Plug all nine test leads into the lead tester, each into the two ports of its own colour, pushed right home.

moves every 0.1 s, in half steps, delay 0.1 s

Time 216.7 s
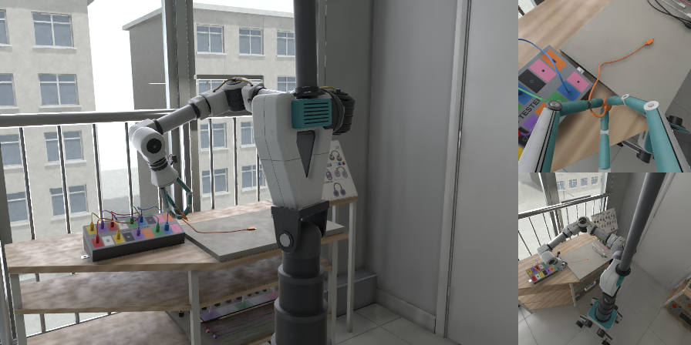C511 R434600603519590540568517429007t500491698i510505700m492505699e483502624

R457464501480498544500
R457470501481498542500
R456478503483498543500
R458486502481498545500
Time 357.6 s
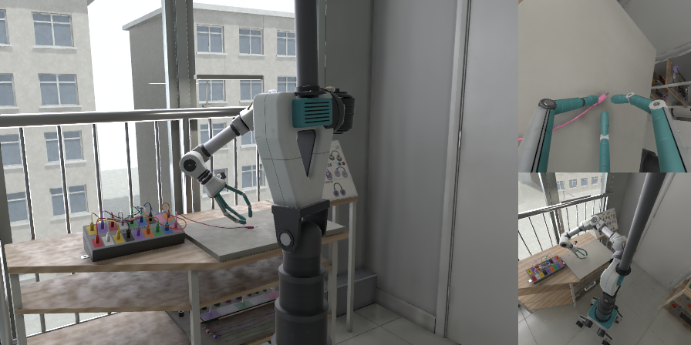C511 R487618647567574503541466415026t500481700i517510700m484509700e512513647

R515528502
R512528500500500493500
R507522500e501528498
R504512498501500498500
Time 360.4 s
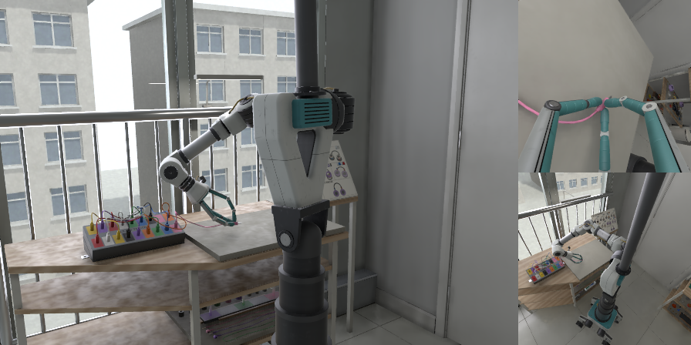C511 R473616630570569520556464425007t500488699i505503698m489506699e496516637

R407504393500470500500
R412514398500468500500i498500499
R420522408500468500500
R436528425500474500500
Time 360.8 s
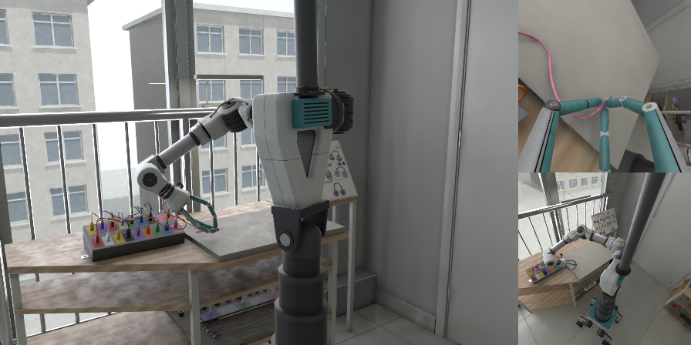C511 R458617614566568531568464436007t500488699i504503698m489506700e481519623

R453528443500480500500
R473524464500488500500
R486518482
R494510491t500504499i500499500m505495498
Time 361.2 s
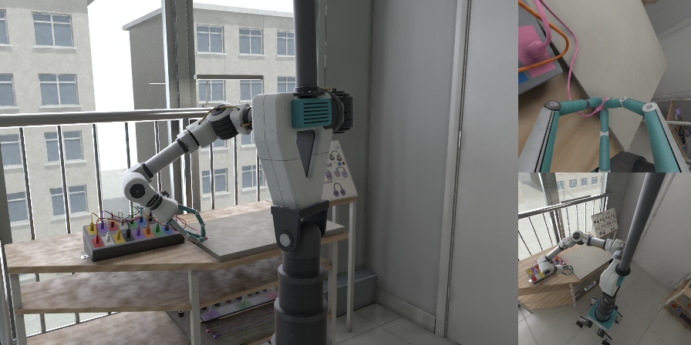C511 R450622605562568538574463444007t500488699i504503697m489506700e473524611

hold
hold
hold
R498504496t500506498i498498499m507493497
R498510496502498501500t500510497i493495497m512490495
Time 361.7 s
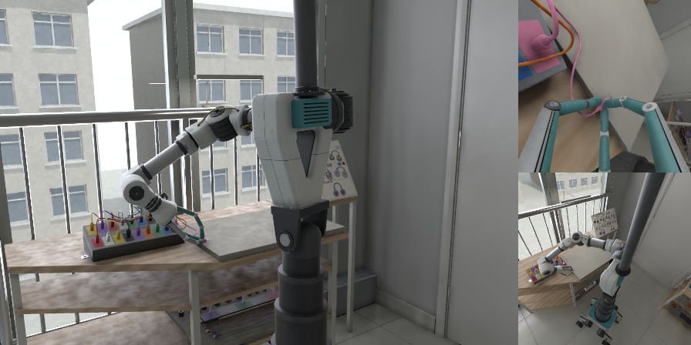C511 R449623605562568539575463445007t500488699i504503698m489506700e472525610

R498512496t500511496i491495495m513489494
R498510496t500508498i494497498m510492496
R498508496503500495500t500502499i499500500m503498499
R496510495506500490500t500499500i501501501m499500500
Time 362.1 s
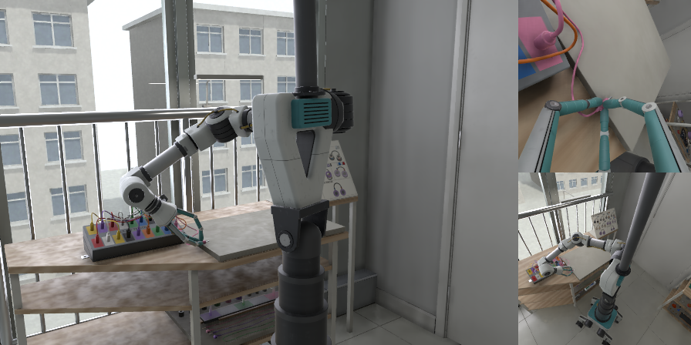C511 R449624605562568539575464445005t500489699i503502696m490506699e472526609

R496516495510500485500t500498500i502501501m498500500
R496518495511500483500t500497500i501501500m497500500
R496516495511500483500t500497500i501500500m497500500
R499514494511500483500i498499499
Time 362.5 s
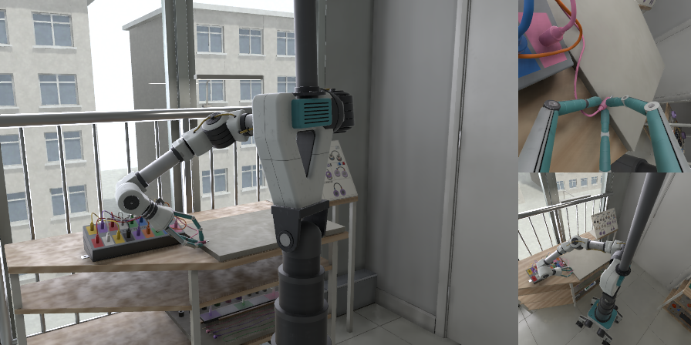C511 R448626604566562542572461443013t500486699i509505698m488507700e469531602

Rt500499500
Rt500501500i495497498
R503502499501498498500t500501500i493496498
R503502499i492496498
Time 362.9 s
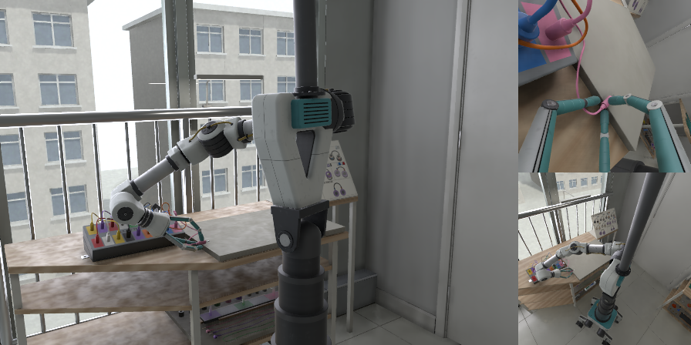C511 R448627604571555545569459441017t500485699i512507698m486508700e467537595

Ri491496498
Rt500502500i500500501m503499500
Rt500504500i502501501m505497500
Rt500504500i502501501
